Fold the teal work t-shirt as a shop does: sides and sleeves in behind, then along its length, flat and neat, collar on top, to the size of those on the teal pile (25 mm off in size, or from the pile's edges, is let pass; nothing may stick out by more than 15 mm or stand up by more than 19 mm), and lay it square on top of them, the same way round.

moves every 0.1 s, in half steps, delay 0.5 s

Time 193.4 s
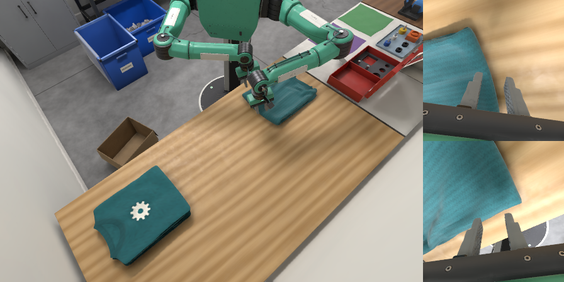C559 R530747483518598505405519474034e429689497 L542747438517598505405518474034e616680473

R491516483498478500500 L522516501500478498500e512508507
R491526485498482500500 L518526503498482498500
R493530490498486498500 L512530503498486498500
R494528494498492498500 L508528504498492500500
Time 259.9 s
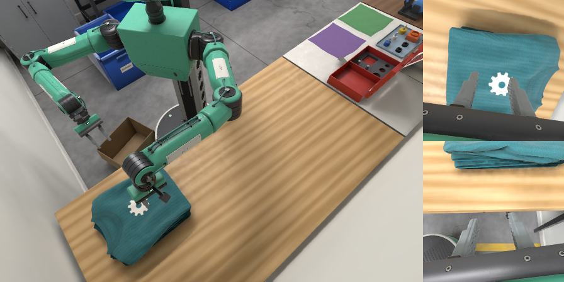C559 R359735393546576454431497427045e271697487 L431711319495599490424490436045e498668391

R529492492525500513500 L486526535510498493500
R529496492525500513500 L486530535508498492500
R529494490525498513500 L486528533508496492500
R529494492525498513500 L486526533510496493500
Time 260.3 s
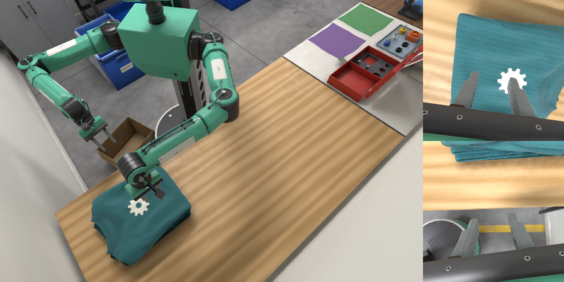C559 R365735390538587469431504427045e278690472 L427717326501600497425499434045e495671391

R527492492525500513500 L486526535510498493500
R525492491521500511500 L486524531508498492500e474508496
R522492493519500511500 L488520527506498494500
R516494497514500509500 L493512522504498496500
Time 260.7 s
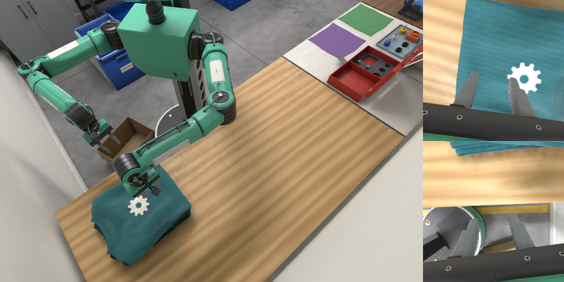C559 R371734388528595487431511429045e287686459 L424724333507600504426508433045e493673390

R512496499510500505500 L495510516504500496500
R506496500504500502500 L497502510
hold
hold
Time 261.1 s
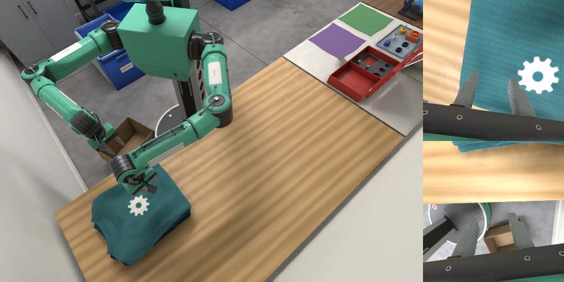C559 R377733386520598506430518431045e299682448 L421730340512599511428517432045e489675389

R500498502500500500500 L500498502
hold
hold
R498500502
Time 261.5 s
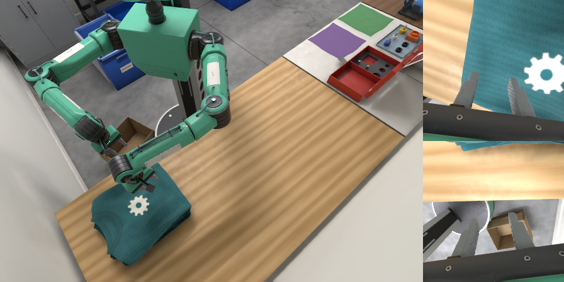C559 R379732385515598514429521433045e305681443 L420732343515598514429521432045e487676389

L502500502
hold
hold
hold
B503501500
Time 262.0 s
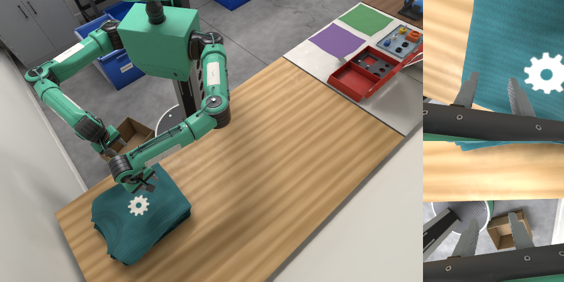C559 R379732385515598514429521432045e305681443 L420732343515598514429521432045e487676389

B511505498
B523511496
B534516495
B541519494
B543520494
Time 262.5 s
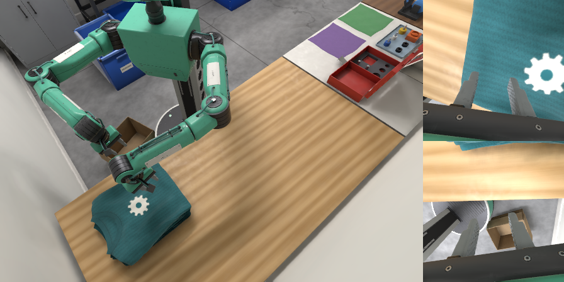C559 R379732385515598514429521432045e305681443 L420732342515598514429521432045e488676389

B542520494
B536517494
B526512495
B514506498
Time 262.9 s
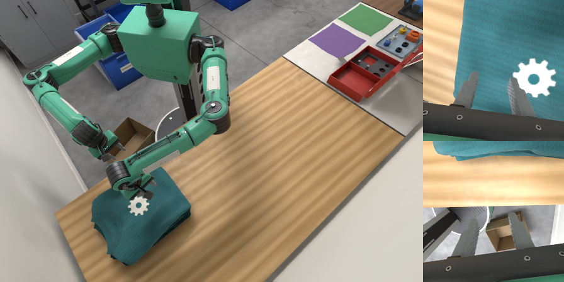C559 R379732376516598513429521433045e306681435 L419732334515598514429520433045e487676379

B507501499
B510498498
B521496495
B532493493
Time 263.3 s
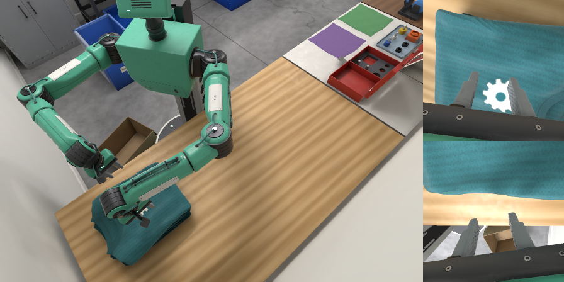C559 R379732357516598514427521435045e307681418 L419733313515598514427521434045e488676359

B540492491
B545491490
B546491490
B543491491
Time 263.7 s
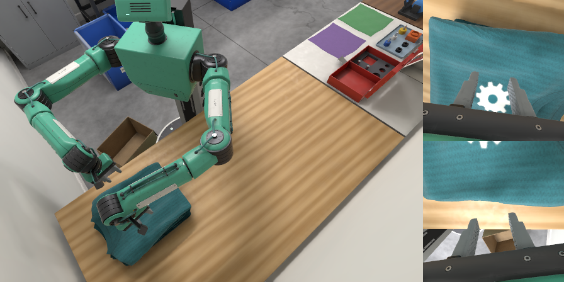C559 R378731353516598513427520435045e306680413 L418731310515598513427520435045e487676353

B538492492
B530493493
B520496495
B509498497
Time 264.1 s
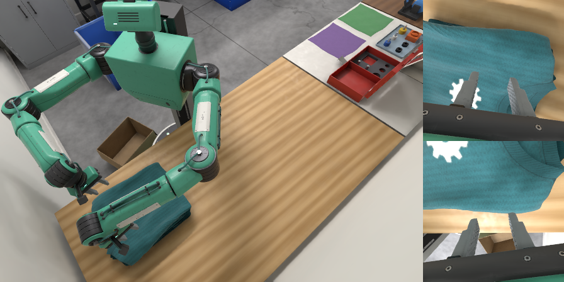C559 R366733339516598513425521437045e296681402 L404733294516598514425521437045e474676337

hold
hold
hold
hold
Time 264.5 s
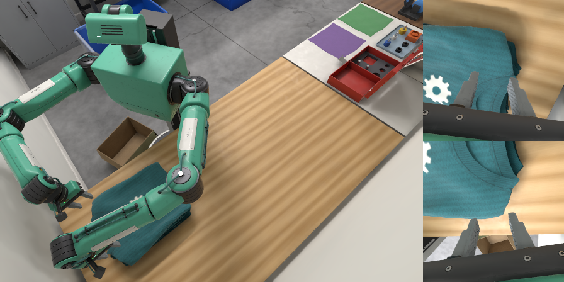C559 R354732326517598513424521439045e285681391 L391733280516598513424521439045e462676322

R498508498 L498508498
R500512502 L500512500
R502520502498500502500 L500522500498500502500
R502530500 L498530498
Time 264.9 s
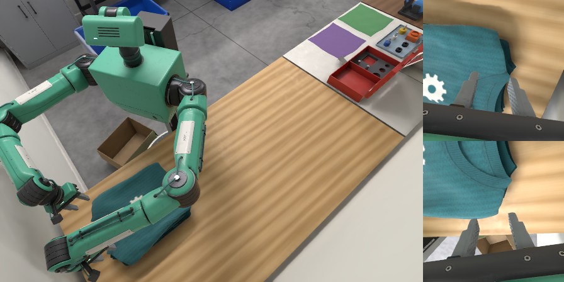C559 R352732326516598512423520439045e283680390 L389732280516598513423520439045e461676320

R502540500498498502500 L498538496
R502544500 L496544496498498502500
R502540500500500502500 L498542498
R502534500500500502500 L498534498498500502500
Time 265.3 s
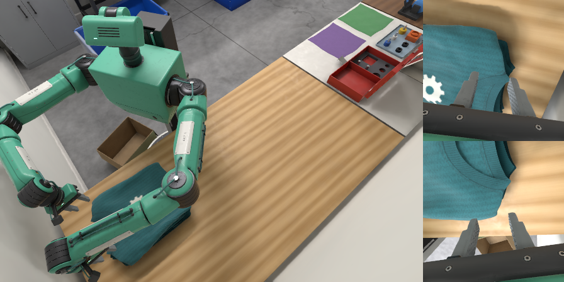C559 R352734325517598513423521439045e283681390 L389734279516598513423521439045e460677319

R502526500 L500526498
R500516500498500502500 L498516500500500502500
R500508502 L498506500
L500500502e494500502
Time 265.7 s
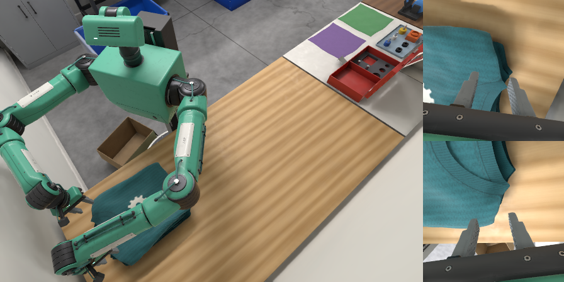C559 R352742324515598512424519438045e283685389 L388742278515598512424519438045e460682319

Le494496502
hold
hold
hold
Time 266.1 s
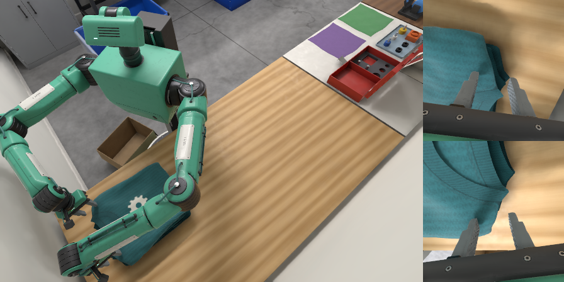C559 R352748324514598511423518438045e284688388 L388749277514598511424518438045e460685319

hold
hold
L502498504
hold
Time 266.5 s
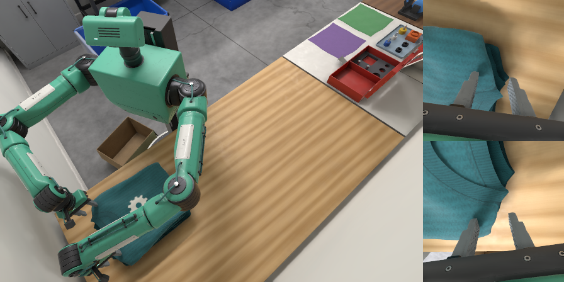C559 R352749324514598511423517438045e284688388 L388749277513598511423518438045e460684319

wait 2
R500500502 L500500502
R500504502 L500504502
R500510502 L500508502
R502510502 L500510502
R502510502 L500510502
R500510502 L502510502
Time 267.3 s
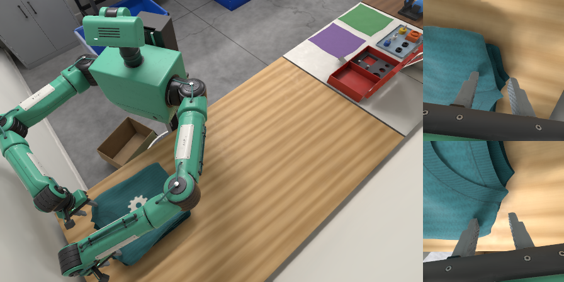C559 R352748324514598511423517438045e284688388 L388749277514598511423518438045e460684319

R500510502 L502510502
R500510502 L502510502
R500510502 L500510502
R500498502 L500498502
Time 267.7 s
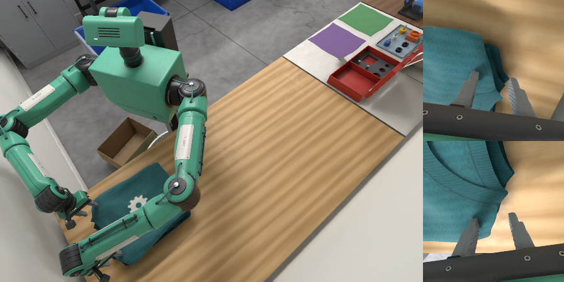C559 R352750324514598511423517438045e284689388 L388751277514598511423518438045e459685319

hold
hold
hold
hold
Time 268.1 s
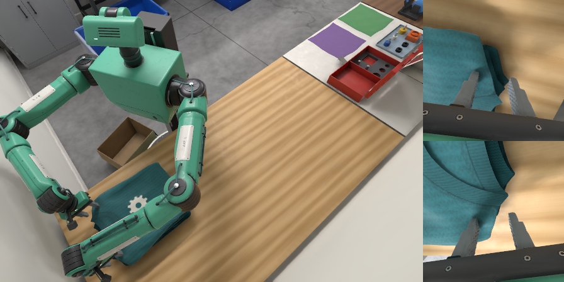C559 R352753324514598511423518438045e284691388 L388753277514598511423518438045e459687319

hold
hold
R502498504500500500493 L504498504498500500494
R504498506 L506496506
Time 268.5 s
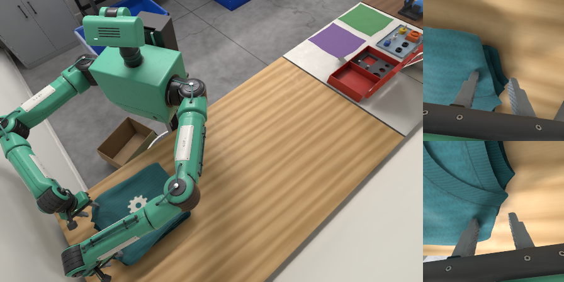C559 R352752324514598511423518438045e284691388 L388753277514598512423518438045e459687319

R506498506500500500493 L506496508500500500493
R508498506 L506498508
R508498506500500502493 L508498506500500500493
R506498508 L508498506
R506498508500500500492 L508496506500500500492
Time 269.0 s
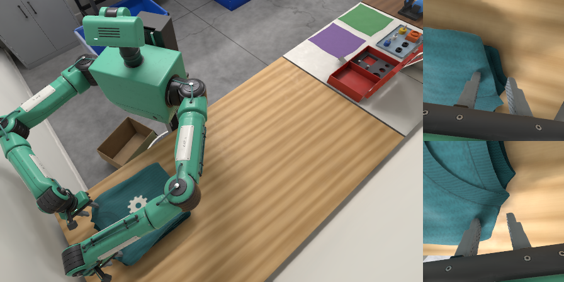C559 R353752324514598511423518438038e284691388 L388753277514598511424517438039e460687319

R506498506 L506498506
R506498506500500500493 L506498506500500500493
R508498506 L506498508
R508498506498500500496 L508496508500500500496
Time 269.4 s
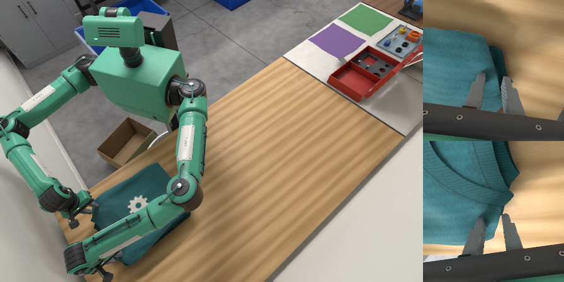C559 R354752325513598511423518438025e284690388 L389753278514598511423518438025e462687319

R508498508 L508496508
R504500506500500500497 L506498504500500500497
hold
hold
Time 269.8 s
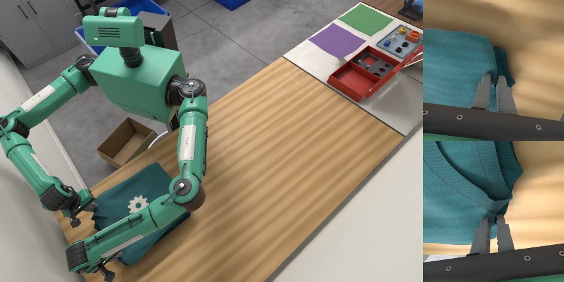C559 R355752326514598511423518438010e284690388 L391753279514598511424518438010e463687319

hold
hold
hold
hold
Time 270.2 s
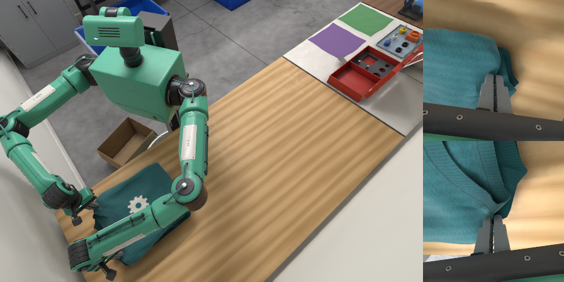C559 R356752327514598511423517438003e284690388 L392752280514598511423518438002e465686319

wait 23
R502494502498498502500 L502490502498500502500
R502484502496498504500 L502482504496500504500
R504474504496500506500 L504472504494500508500
R506464506493500510500 L506464506493500510500
R508458508491500512500 L510456509491500510500
R512456509491500512500 L513454511491500512500e538480504
R515456513491500510500 L517454513491498512500e544478507
R519456515491500510500 L521454515491498510500e546478509
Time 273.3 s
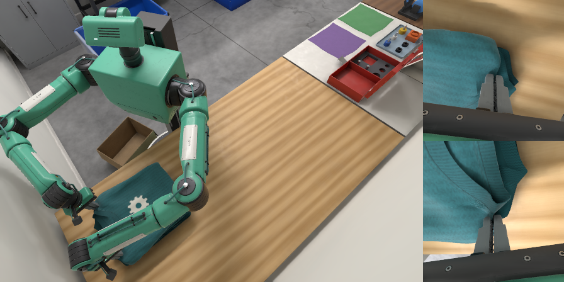C559 R356750327512599510424516437003e285689388 L392751280513599510423516438002e467686319

R523456517491500510500 L525456519491500510500
R525460519491500510500 L527458522493500510500
R527464522491500512500 L529464522493500510500
R527466522493500512500 L529468522491500510500
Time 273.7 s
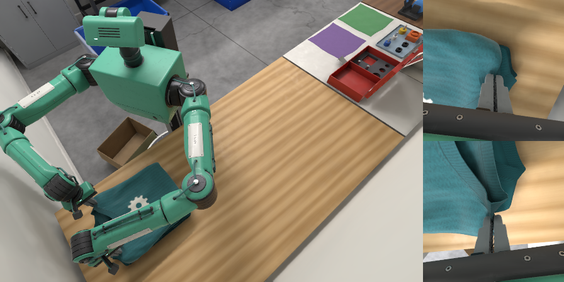C559 R358742328505600504423506437003e286683387 L394743282505600504422506437002e475682319

R529470522491500512500 L529470524491500512500
R529472524491500512500 L531472526491500512500
R531474526491500510500 L533474526491500512500
R531476526491500510500 L535476526491500512500
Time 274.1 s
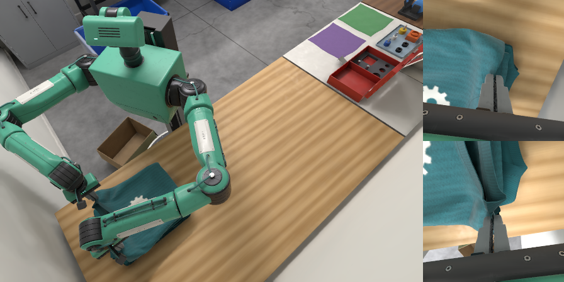C559 R363733332498600498422497437003e288675386 L399733285497600498423496437002e486678322

R531480526491500510500 L533478526491500510500
R527484522493500510500 L529484524494500508500
R521490517496500508500 L521488517496500506500
R513492513496500504500 L513492513496500504500
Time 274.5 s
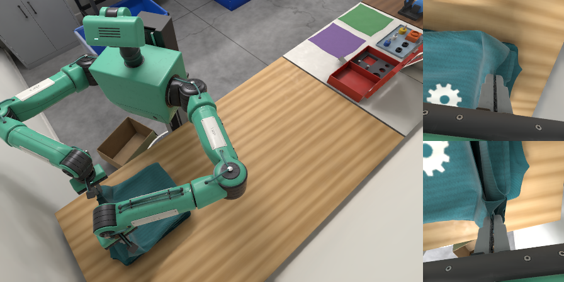C559 R369727336489599492423486437003e293669384 L405727290489599491423486437002e499676325

R506496508
hold
L500498502
hold
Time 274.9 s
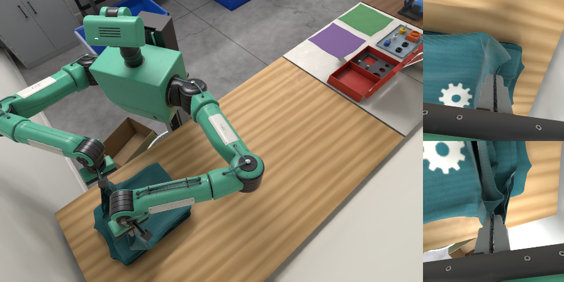C559 R376723341482597486425477438003e299663382 L413723295482597485425477438002e510677331

hold
hold
R498496504
hold
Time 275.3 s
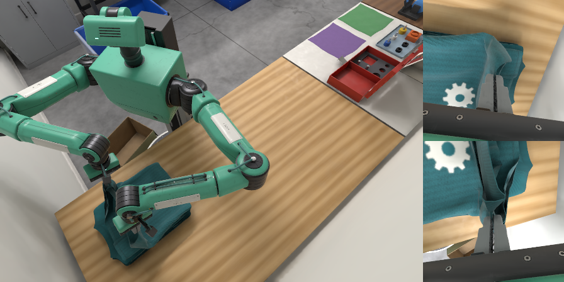C559 R378722342480597484425475439003e301662381 L414722296480597484425474439002e513677332

hold
R500498504
hold
R500498504498500502500
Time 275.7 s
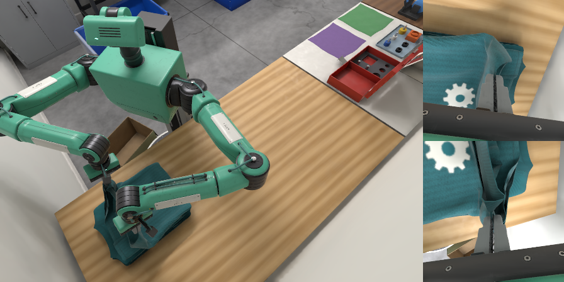C559 R378722342480597484425475439003e301662381 L415722296480597484425474439002e514677332

hold
hold
hold
hold
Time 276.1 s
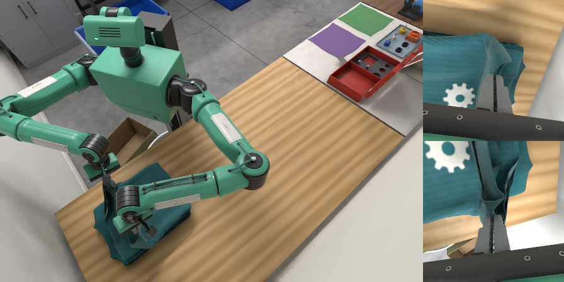C559 R378722342480597484425475439003e301662381 L415722296480597484425474439002e514677332

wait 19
R494500496502500498500 L494498500e494492498
R491504489504500496500 L490498495502500498500
R485508481504500494500 L487500489502500496500
R481510475504500492500 L483504483502500494500
R480514471507500488500 L481506481504500494500
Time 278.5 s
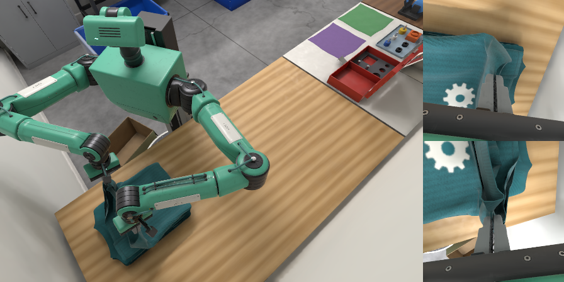C559 R378722342480597484425474439003e301662381 L415722296480597484425474439002e514677332

R478518467509500486500 L479506479506500494500
R480520467509500488500 L479508479504500494500
R482522469509500488500 L479510481504500492500
R484524471509500488500 L483510481504500492500
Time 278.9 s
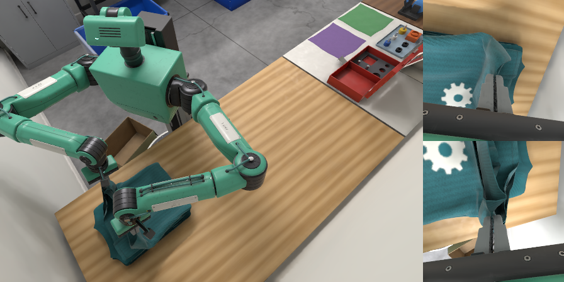C559 R376723340482597486425477438003e300664381 L413723294481597485425476439002e511676331

R484528473509500488500e492528500 L483512481504500494500
R486532473509500488500 L485516481504500494500
R488534473507500488500 L487518483504500492500
R489538475507500488500 L487520483504500492500
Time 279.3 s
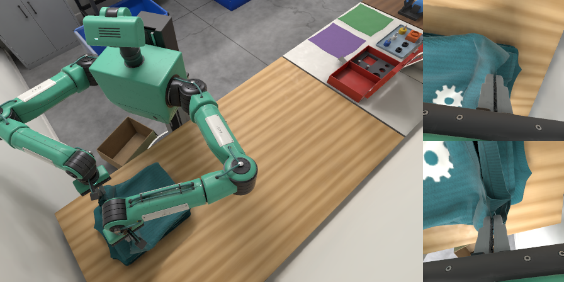C559 R372727332491599493423488437003e296670382 L409725289486598489424482438002e504676327

R489540477509500490500 L487520485504500494500
R489540479509500490500 L491520487504500494500
R489538483509500488500 L491518489504500494500
R489536487507500488500 L492514492504500494500
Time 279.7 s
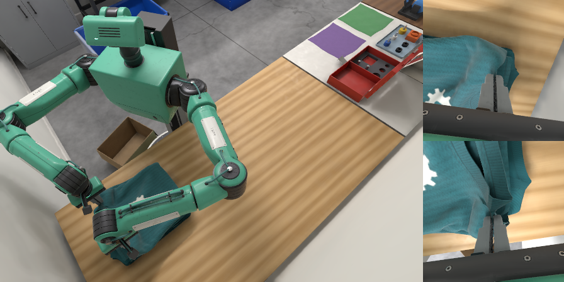C559 R368733326499600500422500437003e294676382 L406728285491599493423489437002e496677325

R491530489507500490500 L492512496
R492522494504500492500 L496508498500500498500
R496516498504500494500 L498504500500500498500
hold
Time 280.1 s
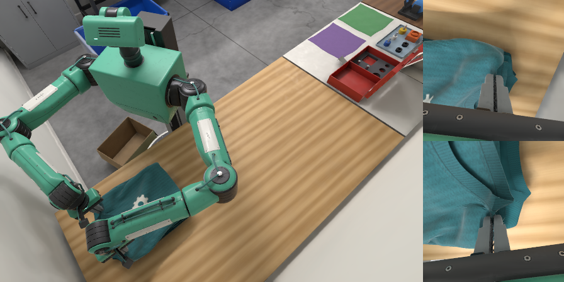C559 R366742320507600506423510437003e295684381 L403733281496600497422495437002e489678322

hold
R498500502 L500498502
hold
hold
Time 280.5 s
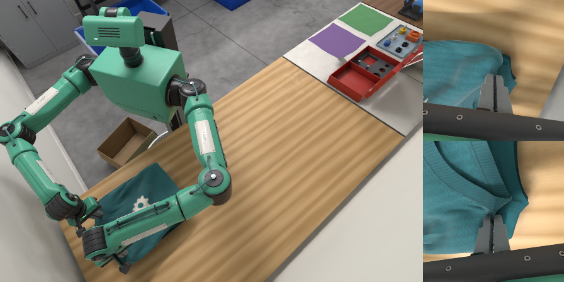C559 R364749317515598512424519438003e295690381 L402736279499600499422499437002e486680321

R500498502
hold
L498498502
hold
hold
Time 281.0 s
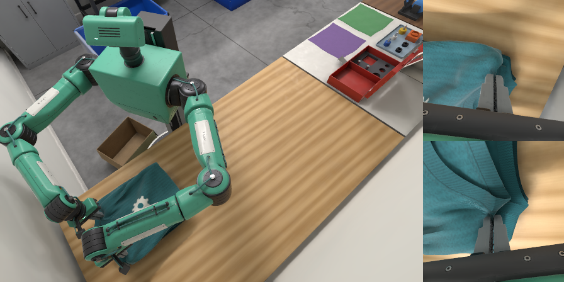C559 R364750317516598513424520438003e295691381 L402736279499600499422499437002e485680321

hold
R494500498500500500510
R488502493500500500513
R488502493
R488502493500500500512
R488500495
R490498495498500500510
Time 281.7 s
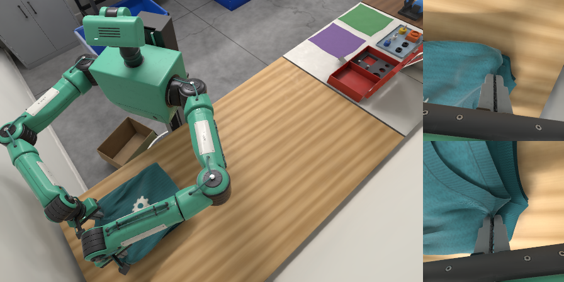C559 R364750317516598513424520438003e295691381 L402736279499600499422499437002e485680321

hold
R498494502500500500500
R500494502
hold
